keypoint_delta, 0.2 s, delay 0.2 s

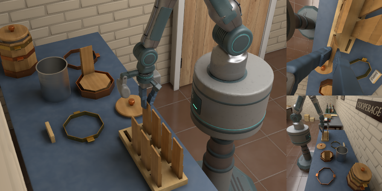R 3 1068 1252, 0 100 1, -91 0 -42, 8. Base. Camera 1247, 0 63 77, 100 1 0

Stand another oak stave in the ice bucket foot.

R500478501492500496506500502 B500500500
